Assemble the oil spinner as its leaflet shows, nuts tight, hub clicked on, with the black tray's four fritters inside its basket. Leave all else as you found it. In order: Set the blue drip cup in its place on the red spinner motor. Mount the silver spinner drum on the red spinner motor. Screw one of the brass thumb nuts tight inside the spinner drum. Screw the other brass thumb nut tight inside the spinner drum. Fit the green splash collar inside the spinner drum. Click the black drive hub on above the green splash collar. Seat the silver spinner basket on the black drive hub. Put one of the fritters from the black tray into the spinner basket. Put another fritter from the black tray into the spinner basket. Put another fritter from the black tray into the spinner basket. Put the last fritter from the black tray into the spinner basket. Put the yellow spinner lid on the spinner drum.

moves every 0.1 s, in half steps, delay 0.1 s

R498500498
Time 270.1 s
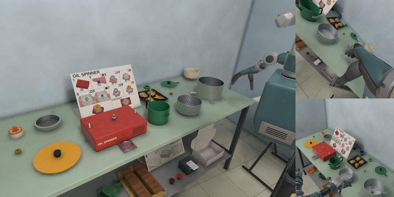C527 R662618540500600500423500564096t515488623i521606624m504606625r487607622l472604602e734552465

B501499504
B505498513
B511495526
B517493540
B522491553
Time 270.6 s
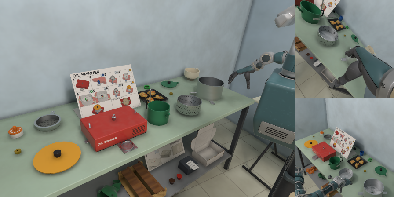C527 R655618543499600500420499560096t515488623i521606624m504606625r487607622l472604602e731552470

B526490563
B530488571
B532487577
B534487581
B534487583
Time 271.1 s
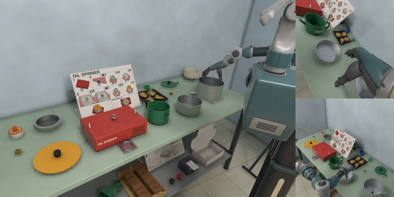C527 R612618556500600500408500540096t515488623i521606624m504606625r487607622l472604602e706552501

B534488581
B532488577
B530489571
B526490563
B521491553
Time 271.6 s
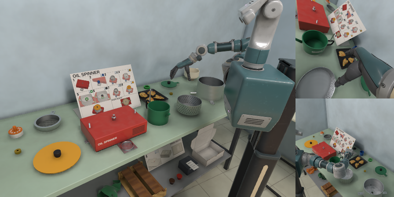C527 R562618557500600500401500514096t515488623i521606624m504606625r487607622l472604602e666552530

B516493541
B511495528
B506497514
hold
hold
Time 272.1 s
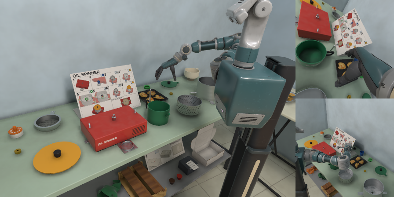C527 R541618553500600500400500503096t515488623i521606624m504606625r487607622l472604602e644552539

hold
hold
hold
R484504511500502502500
R471510527502506502500
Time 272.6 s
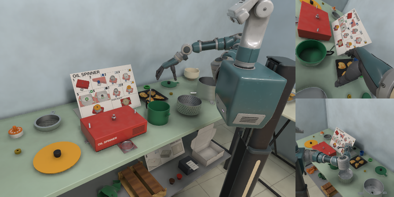C527 R542618553500600500400500503096t515488623i521606624m504606625r487607622l472604602e645552539

R456516542502508504500
R444520552504510504500
R433524563504512506500
R425526571506514506500
R423528575506516508500
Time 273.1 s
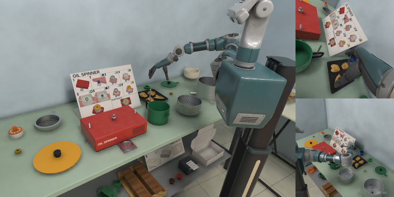C527 R529623567496600502401496511096t515488623i521606624m504606625r487607622l472604602e634554547

R421528575506516508500
R421528575506516508500
R421528575506516508500
R421528577506516508500
R421528577506514508500
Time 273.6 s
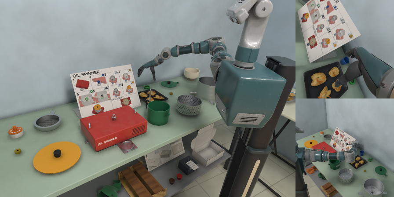C527 R508631587491599507404490524096t515488623i521606624m504606625r487607622l472604602e614562555

R421530577506514508500
R421532575506516510500
R427534571506516508500
R435536565506514508500
R450540548506512506500
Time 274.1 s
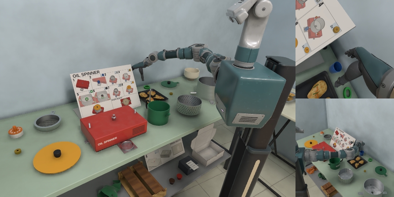C527 R489639606487598511408483536096t515488623i521606624m504606625r487607622l472604602e592574557

R469544531506508506500
R487540513504504504500
R498530504
R502516496
hold
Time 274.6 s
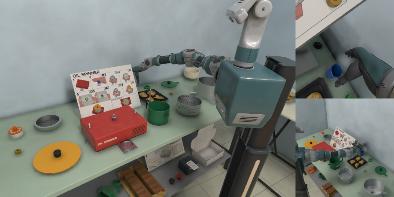C527 R482649613484598514410480539096t515488623i521606624m504606625r487607622l472604602e579582554

R502500496
hold
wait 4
Rr500499500
Ri501500500m501500500r500480501l500495503
Ri502500500m502500500r501448487l503466506
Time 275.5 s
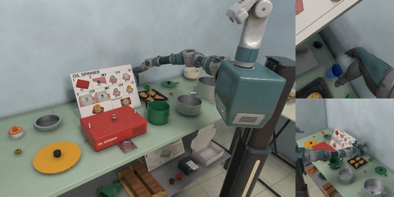C527 R482650613484598515411479539096t515488623i521606624m504606625r487606622l472604602e578583554

Rr502437457l506439488
Ri502500500r502457447l506442459
Rr502485460l507470452
Rr501498486l501495469
Rr500500498l500500491
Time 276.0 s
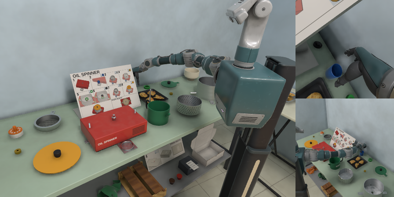C527 R482650613484598515410479540096t515488623i524605624m506606625r490541570l479538566e578583554

R504498494t500502501i500494501m500497500r500500497l500501497
R506506494t500508501i500489501m500492500
R508518494t500511501i500487501m500488500
R508530494500502500500t500507501i500495500m500488500
R506538492t500505500i500497500m500495500
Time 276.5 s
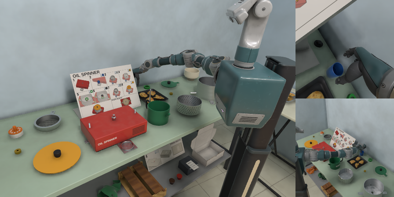C527 R483653613484598515410479540083t515497624i524593626m506597625r490540567l479539560e579583554

R506540494t500502500i499500500m501500500
R504538496t500506501i500497500m501500500r500500498l500500499
R504532496t500502500i500499500m500498500r500500499l501500500
R502524494t500503500m500498500
R502510496t500507500i500498500m500496500r500500499l500500499
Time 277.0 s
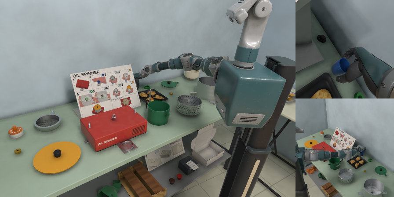C527 R483662612484598515411479540075t515502625i524591626m506593625r490540565l479539559e576588553

Rt500499500i500500499m500499500r500500501l499500500
Rt500499500i500501500l500500501
R502496494i500501500r500500501l500500501
Rl501500500
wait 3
R504496494
R506494492
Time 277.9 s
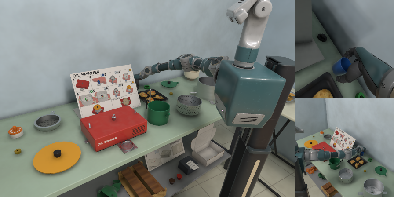C527 R483664612484598515411479540073t515503625i524591625m506591625r490540566l479539560e575590552

R508492492
hold
hold
hold
Rt500502500i500497500m500497500
Rt500507500i500491500m500491500
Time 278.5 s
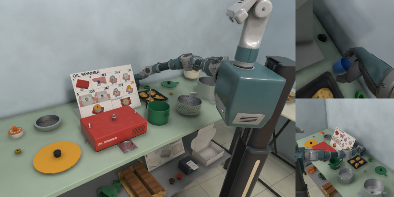C527 R484663612484598515411479540073t515503625i524591625m506591625r490540566l479539560e576589553

Rt500510500i500488500m500488500
Rt500510500i500488500m500488500
Rt500510500i500495500m500495500
Rt500498500i500495500m500500499
Rt500501500i500499500m500498500
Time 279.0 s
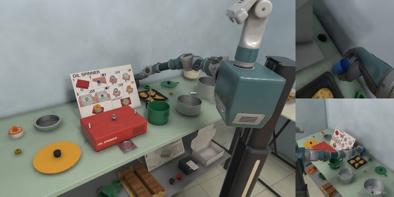C527 R484663612484598515411479540052t515512625i524578625m506579626r490540566l479539560e576589553

Rt500506499i500496500m500495499r500500498l500500498
Rt501514498i499495499m500493499r500500497
Rr500500497l501500497
R502492494t500514498i499493499m500492498r500500497e492496500
R502478494m500491498r500500497l501501497
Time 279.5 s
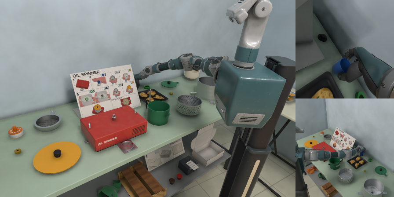C527 R484663612484598515411480540050t516512624i523577625m506579625r490540563l479539557e576589553

R502458494502498500500r500500497
R504438494502494500500m500492499r500500497l500500498
R504422494500492500500r500500497l500500498
R502406494500490500500
R502392494500488500500
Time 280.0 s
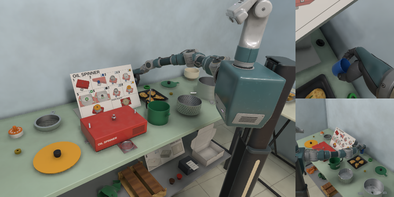C527 R484651612484598515409479537050t515512624i523576625m506578625r491540559l479540553e580583555

R502382492500488500500r500501498l500501498
R504378490500488500500
R501378488500488500500
R501380486500488500500r499501499l500501499
R501380484498486500500
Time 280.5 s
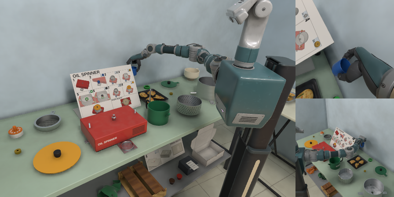C527 R484622610483598513406480527050t515512624i523576625m506578625r491541557l479541551e586575556

R503380480498486500500
R503382474500488500500r500502499
R502388462500488500500
R503404442500488500500
R505428422500486500500
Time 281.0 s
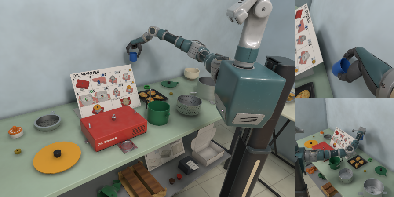C527 R484593604481598510403480516050t515512624i523576625m506578625r490543556l478542551e585572556

R508470402500486500500
R507508390500488500500
R509530384500488500500
R507532382498488500500
R507534382498486500500
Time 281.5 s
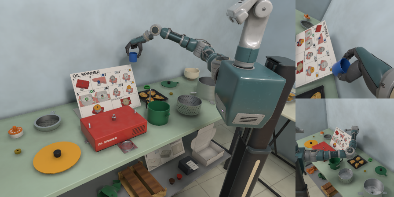C527 R485590578480598509402479505050t515512624i523576625m506578625r490543556l478542551e595570557

R505532384498486500500
R507532386498486500500
R507532384498486500500e510502502
R507532384498488500500e504504502
R507530384500488500500e496504502
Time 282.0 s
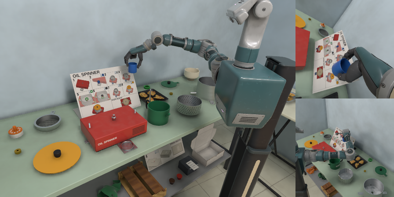C527 R486599549479598506402479494050t515512624i523576625m506578625r490543556l478542551e601569557

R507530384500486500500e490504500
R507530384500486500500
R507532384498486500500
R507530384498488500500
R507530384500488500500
